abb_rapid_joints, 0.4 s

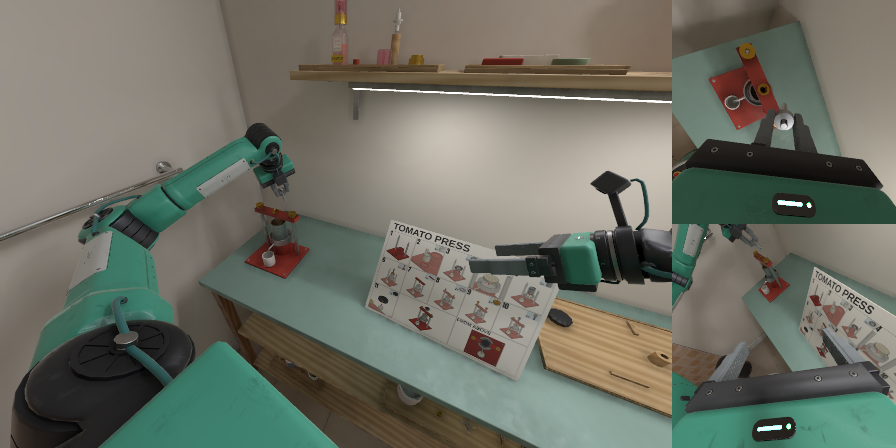R joints 57 24 -30 119 -96 87 12, 510 -16 385, 13 81 -58, 91 -33 -25, 110. L joints 60 75 -41 98 -115 94 83, 592 589 304, 36 24 -90, 88 -40 25, 27. Torso joints 630. Base. Camera 128 51 657, 67 45 -58, 56 -83 0
T_ROB_R: MoveAbsJ [56.5,23.8,-29.9,119.3,-96.1,86.7,12.4], vmax, fine, tool0;
T_ROB_R: g_MoveTo 110.0;
T_ROB_L: MoveAbsJ [59.9,74.9,-40.7,98.3,-115.1,94.0,82.9], vmax, fine, tool0;
T_ROB_L: g_MoveTo 26.7;
Set_torso [629.7];
Set_base [0.0,0.0,0.0];

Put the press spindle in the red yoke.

T_ROB_L: MoveAbsJ [62.6,72.2,-40.5,88.3,-111.6,100.5,80.1], vmax, fine, tool0;
T_ROB_L: g_MoveTo 17.0;
